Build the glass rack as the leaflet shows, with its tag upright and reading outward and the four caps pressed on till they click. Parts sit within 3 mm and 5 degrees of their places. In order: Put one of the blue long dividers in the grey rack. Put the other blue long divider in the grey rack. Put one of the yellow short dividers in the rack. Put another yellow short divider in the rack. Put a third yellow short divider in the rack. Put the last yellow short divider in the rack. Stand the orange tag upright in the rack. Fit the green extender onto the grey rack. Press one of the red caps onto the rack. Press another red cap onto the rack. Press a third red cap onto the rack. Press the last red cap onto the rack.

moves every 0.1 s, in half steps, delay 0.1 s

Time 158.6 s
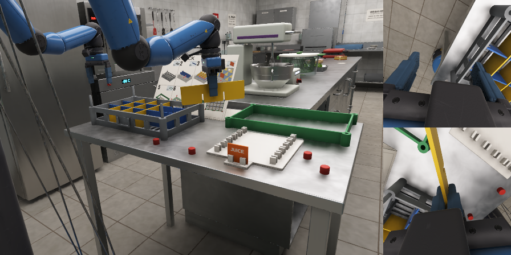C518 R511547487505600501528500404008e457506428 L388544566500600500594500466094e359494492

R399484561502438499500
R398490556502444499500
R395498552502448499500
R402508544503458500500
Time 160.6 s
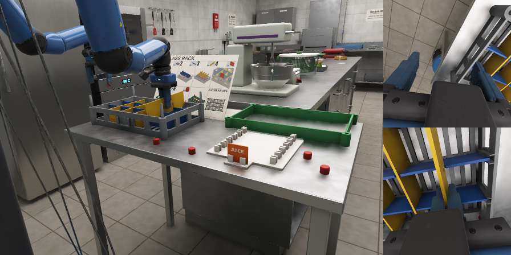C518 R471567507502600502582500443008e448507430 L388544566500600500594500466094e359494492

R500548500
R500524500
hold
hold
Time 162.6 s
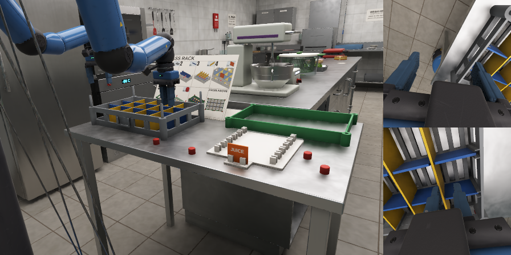C518 R476559500500600500577500436024e447508423 L388544566500600500594500466094e359494492

R559498396500546500500
R559502396499550498500
R559504396499554498500
R560506397497558500500
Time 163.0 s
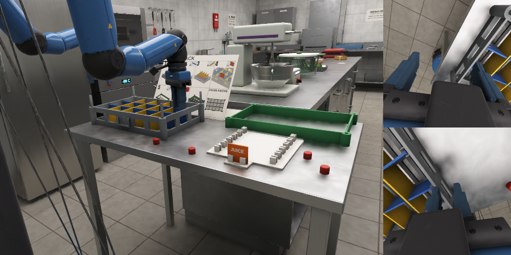C518 R489559478500600501550500413024e443510411 L388543565500600500594500466094e359494492

R560510397497562500500
R560510397499562498500
R559510396500562500500
R560510394500560500500
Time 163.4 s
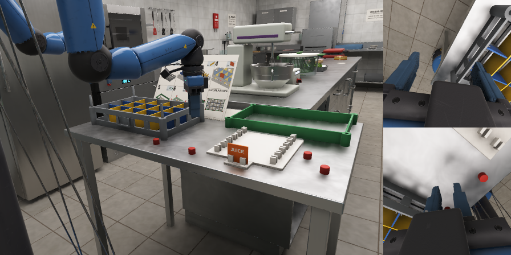C518 R502560455500600500506500400024e439510406 L388544566500600500594500466094e359494492

R560510394497558500500
R560510397497556500500
R562512396497550500500
R560510397497544500500
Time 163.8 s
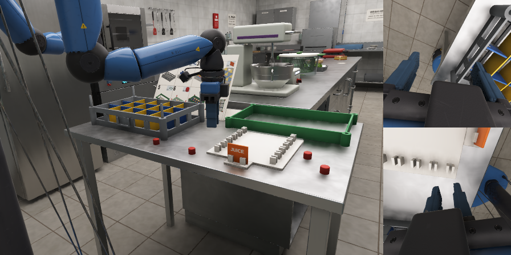C518 R515563433499600501464500407024e441510408 L388543566500600500594500466094e359494492

R555508408499536498500
R546508422499526498500
R527504455
R509500484497504500500
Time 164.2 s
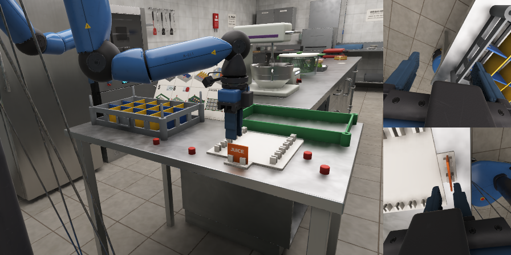C518 R526564415499600501443500418024e447510408 L388543566500600500594500466094e359494492

hold
hold
hold
hold
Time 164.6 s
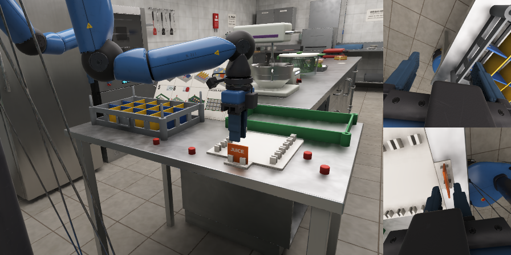C518 R526564414499600500442500418024e447510408 L388544566500600500594500466094e359494492

R503516500
R503530500500500497500
R500530500
R498522501
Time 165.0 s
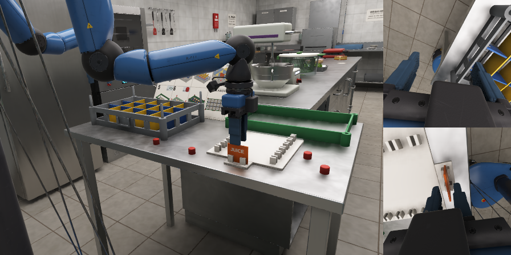C518 R527569414500600500442500418024e447510408 L388543566500600500594500466094e359494492

R500512500
hold
hold
R500498500500500500476
hold
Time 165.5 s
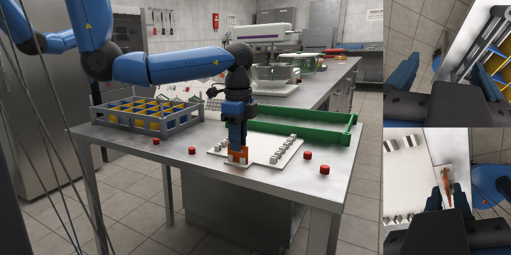C518 R527571414501600500442500418024e447510408 L388544566500600500594500466094e359494492

hold
hold
hold
hold
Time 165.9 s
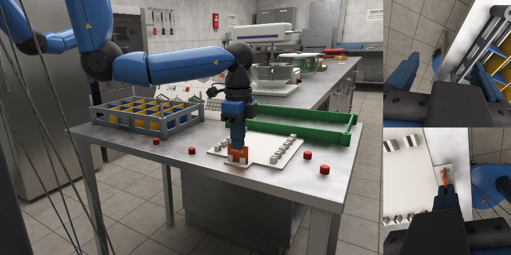C518 R527571414501600500442500418003e447510408 L388544566500600500594500466094e359494492

R500496500
R500472500
R498448501
R494444512
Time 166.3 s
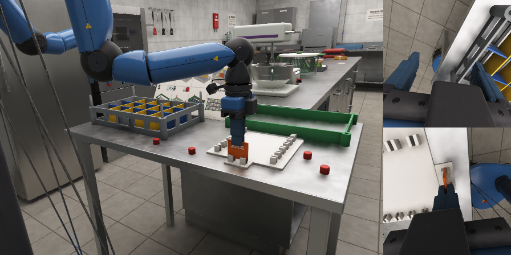C518 R527565414501600500442501418003e446510408 L388544566500600500594500466094e359494492

R486450529
R474458560
R461464588
R452472602
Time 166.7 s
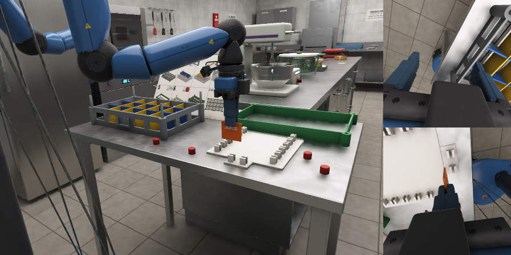C518 R521555427501600499442500418003e444510409 L388543566500600500594500466094e359494492

R445478607
R439484608
R435490606501500502500
R430492602
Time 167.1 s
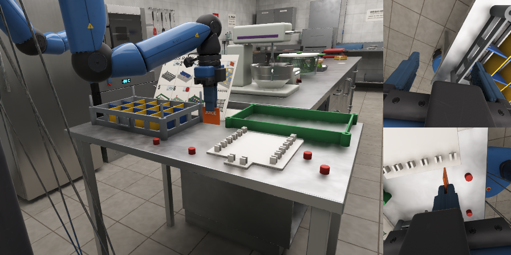C518 R508551450501600499442500418003e441510408 L388544566500600500594500466094e359494492

R425494599
R417496594
R411496589
R405496581
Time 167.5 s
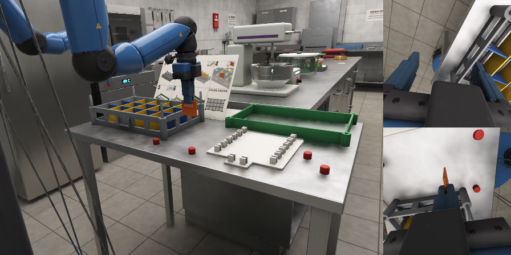C518 R489550470501600499442500418003e442510409 L388544566500600500594500466094e359494492

R401498574
R395498566
R391498561
R387498555
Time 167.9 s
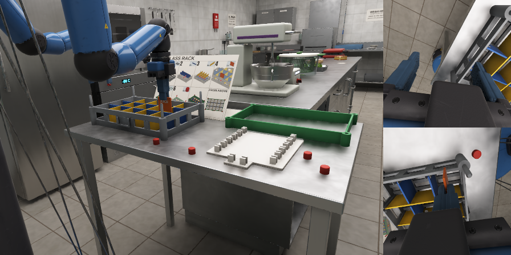C518 R466549485501600499442500418003e442510411 L388544566500600500594500466094e359494492

R383498550
R383498545
R385500541
R395502534500498503500
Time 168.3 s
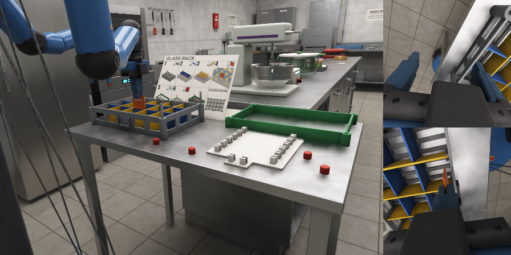C518 R441549494501600499442500418003e441509417 L388544566500600500594500466094e359494492

R411504526
R447504515
hold
hold
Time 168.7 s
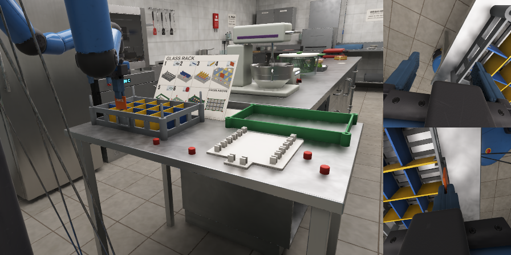C518 R428550498500600499443499418003e439509421 L388544566500600500594500466094e359494492

hold
hold
hold
R498516501502502499500
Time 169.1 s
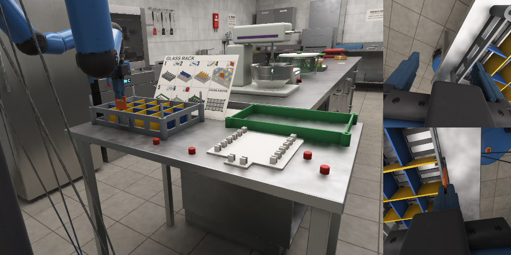C518 R429550498500600499443499418003e439509421 L388543566500600500594500466094e359494492

R498530501
R502528503
R505520507
R505518507
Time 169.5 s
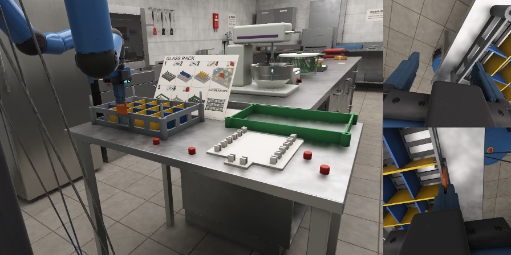C518 R429556499501600500442500418003e439509421 L388543566500600500594500466094e359494492

R502518503
R501518502
R500520500
R500522500
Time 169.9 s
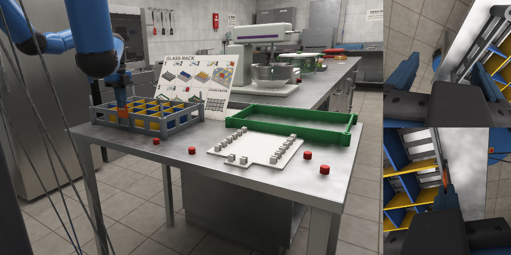C518 R429560499501600500443500418003e439509420 L388543565500600500594500466094e359494492

R500522500
R500514500
hold
hold
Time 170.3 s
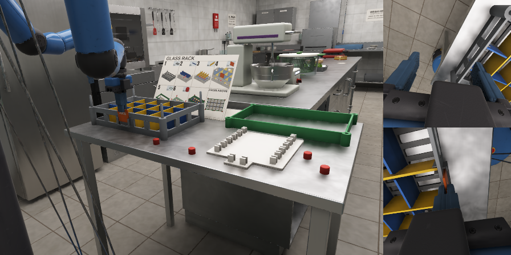C518 R429563499501600500443500418003e440509420 L388543566500600500594500466094e359494492

R500500500500500500511
hold
hold
hold
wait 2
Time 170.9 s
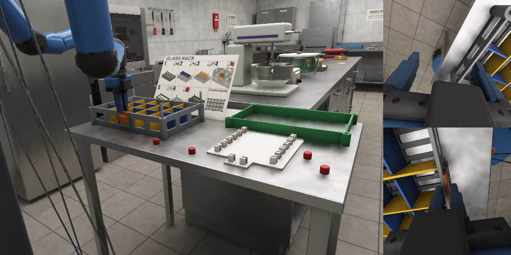C518 R429563499500600500443500418014e440509420 L388544566500600500594500466094e359494492

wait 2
R500476497500500500516 L519492489506500498460
R504456499 L538486481509500496460
R518460505499494498500 L543484477509500496460
R536474509498484497500 L540486480509500496500
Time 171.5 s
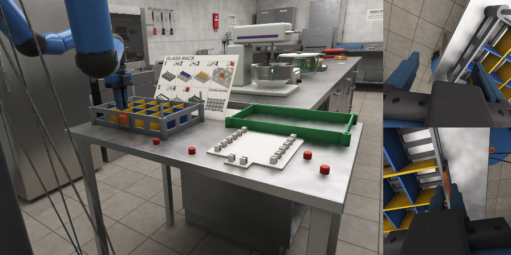C518 R430557499501600500443500418020e440509421 L394542563502600504594500466094e360496488

R563492517498466494500 L524492488
R586506525496450491500 L506498498502500499460
R590514528496448491500 L501500502500500500464
R580514524497456492500
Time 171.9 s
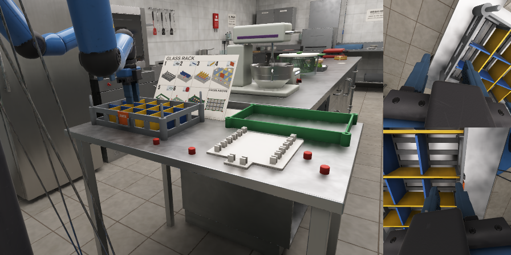C518 R445556503506600498469500405030e442508426 L398540561503600508594500466044e361497486

R550510512498474494500
R517502503
hold
hold
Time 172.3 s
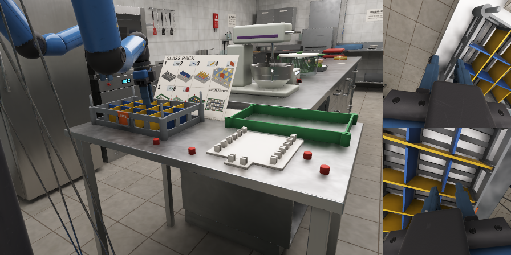C518 R454558506509600498484500401030e443508428 L398540561503600508594500466029e361497486

hold
hold
B501498499
B503491496
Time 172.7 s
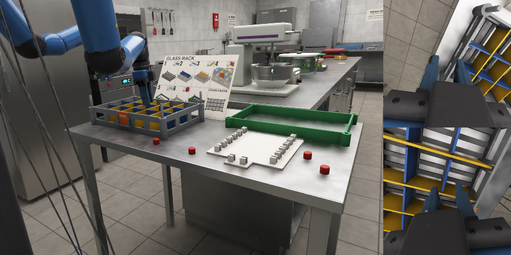C518 R454558506509600498484500401030e443508428 L398540561503600508594500466029e361497487

B505480491
B508470487
B511461483
B513453480
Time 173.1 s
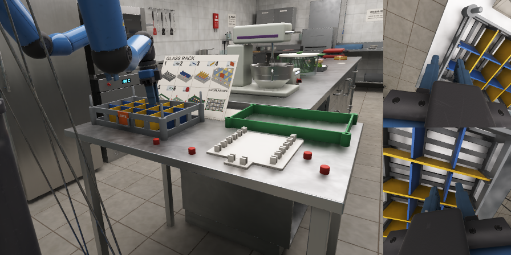C518 R466558503510599498481500402030e456508424 L412540560504600508593499463029e377497486

B514446477
B515441474
B516438473
B516437472
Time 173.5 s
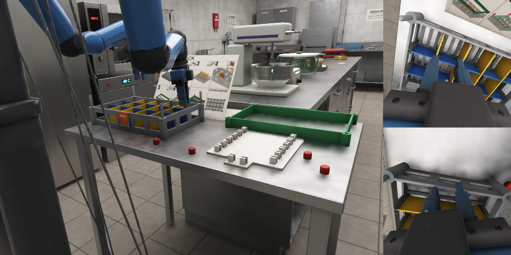C518 R499558494509600497474500403030e483508416 L449540555504600507590500456029e409497484

B516437472
B516438473
B516441475
B514447477
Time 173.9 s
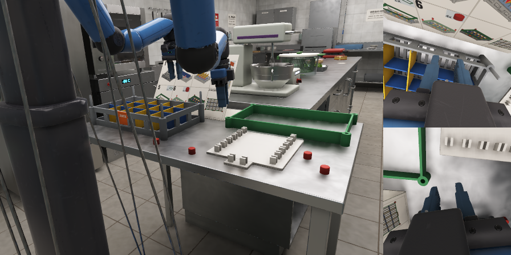C518 R534558480509600497466500406030e512508404 L490540545504600507586500449029e443497478

L496498502 B512454479
B510462483
B508471487
B506481491
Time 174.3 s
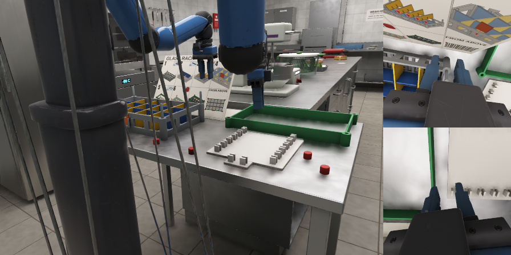C518 R559558469508600496460500408030e529508396 L518540537504600507583500444029e465497473

B503491496
hold
hold
hold
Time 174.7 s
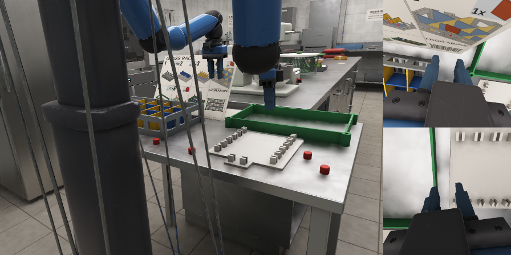C518 R563558467508600496459500409030e532508394 L523540535505600507582500443029e468497472

hold
hold
hold
hold
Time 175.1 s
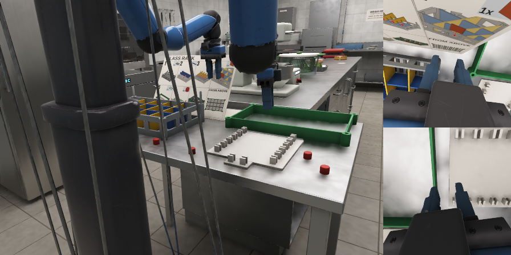C518 R562558467509600496459500409030e531508394 L522540535505600507582500443029e468497472

hold
hold
R536504501500488497500 L520518480505500497500
R574510502498472496500 L546538458512500492500
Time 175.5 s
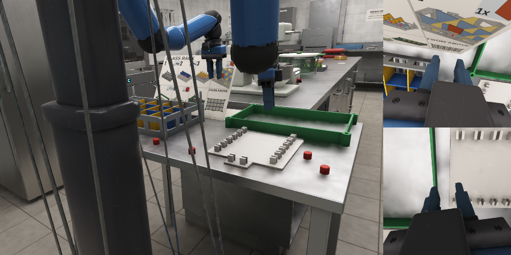C518 R563558468509600496461500408030e532507395 L523540535505600507582500443029e468498471

R598514502498458493500 L564554446516500487500
R610516504498448490500 L570564442520500486500
R608516505499442489500 L568574442520500486500
R603512506500438487500 L558578447517500486500
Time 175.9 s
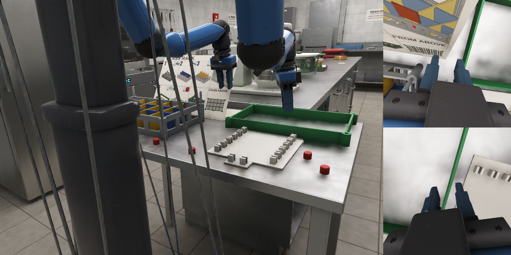C518 R585562469515599499494500400030e539506400 L537553523514597520582500443029e466502460

R597512506502436486500 L541572461512502489500
R596512508503436487500 L523564475505502494500
R596512508505438488500 L512538489503500497500
R599512510505438488500 L505512497
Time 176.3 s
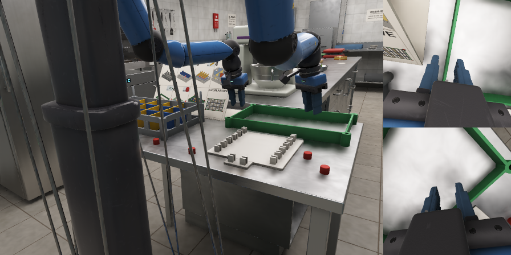C518 R606565471522597510541500409030e546503402 L545568516519594527582500442029e467502457

R603514509508440488500
R606514508508444491500
R594512506506456492500
R576508507505468494500
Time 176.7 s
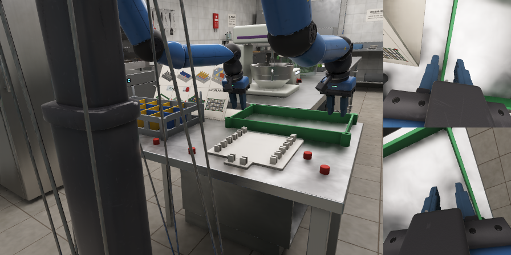C518 R629568473521595524575500434030e560497407 L546569516520594528582500443029e467502457

R543504505503484497500
hold
R498498499
hold
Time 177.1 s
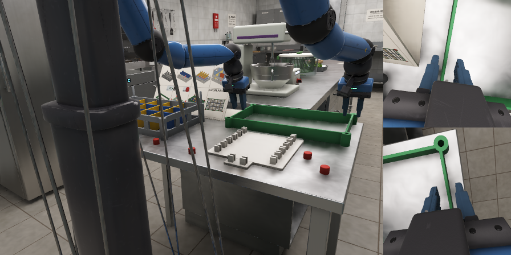C518 R637569474520594528582500442030e565494408 L546569516520594528582500443029e467502457

hold
hold
R502520501500498500500 L500520503
R503540503 L502538504
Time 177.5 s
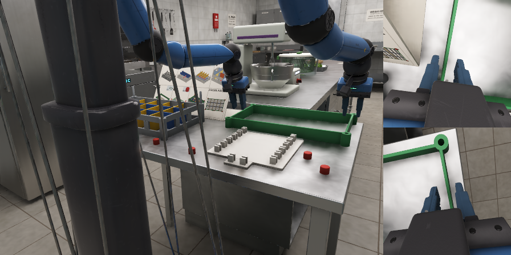C518 R637569474520594528582499442030e566493409 L546569516520594528582500442029e467502457

R502542501 L500540503
R502530501 L500532500
R500516500 L498516499
L498502499
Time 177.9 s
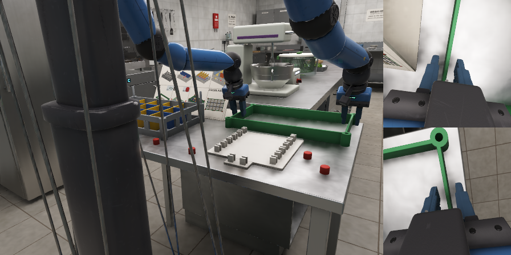C518 R637578474520594528582500443030e569490411 L546577516520594528582500442029e469501458

hold
hold
R498500499502500501470 L500500500500500500470
hold
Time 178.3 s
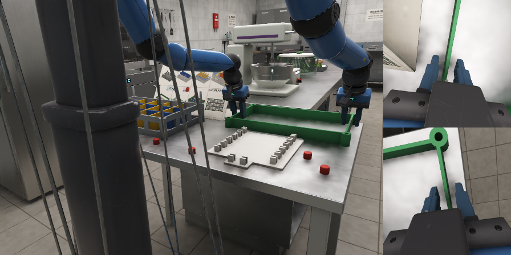C518 R637578474520594528582500443030e569490411 L546577516520594528582500443029e469501458

R500500500500500500500
hold
hold
hold
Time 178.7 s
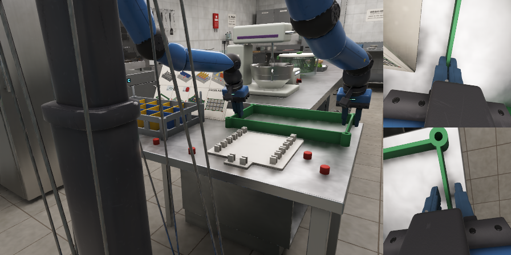C518 R637578474520594528582500443013e569490411 L546577516520594528582500443006e469501458

hold
hold
R500496500 L500494500
R500474500 L500472500
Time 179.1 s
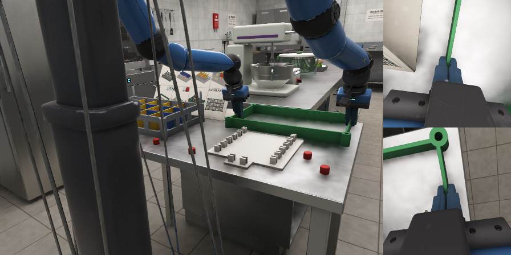C518 R637578474519594528582500443006e569491411 L546577516519594528582500443005e469501458

R498444499 L498446499
R494418492 L494420492
R486402486 L486400486
R475396474 L475396474
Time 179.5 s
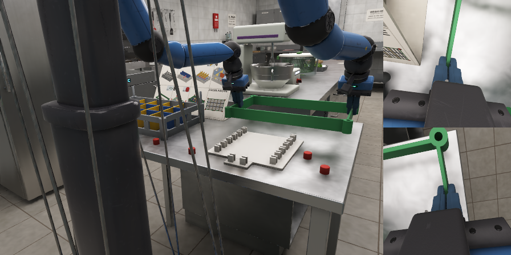C518 R636561473519594528582500443006e563496406 L544561515519594528582500443005e465503456

R463404463 L461404462
R446420452 L446418452
R433434446 L433432446
R419450444 L417450443
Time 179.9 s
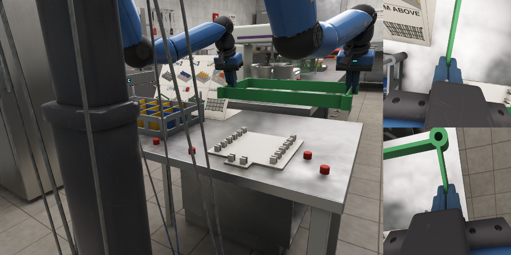C518 R625543463520594529582500443006e552503397 L534543505520594528582500443005e455507449

R408464448 L408464448
R402478464 L402478464
R402486485 L402486485
R402492511 L402492511
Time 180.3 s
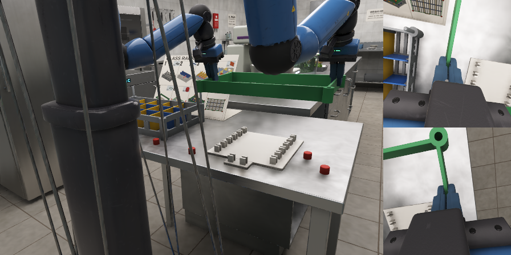C518 R604537454520594528582500443006e537508387 L513537497520594528582500442005e439510439

R401496534 L399494532
R402496553 L402496551
R407496563 L407496563
R420500563 L420498563
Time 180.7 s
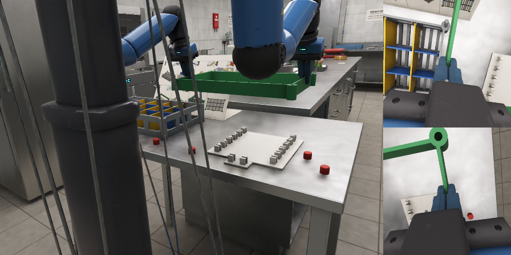C518 R583536464520594528582500442006e531509385 L492536507520594527582499442005e433510433

R438502555 L436500554
R464502533 L463502531
hold
R500500500
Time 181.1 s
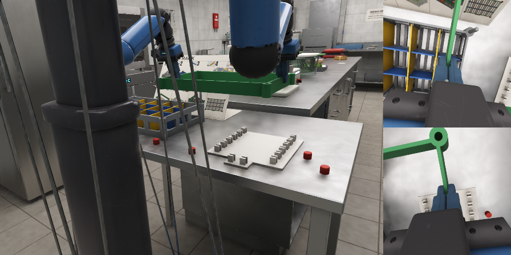C518 R574536471520594528582500442006e530509387 L483536514520594528582499442005e434510433

hold
hold
hold
L499498502 B498501500
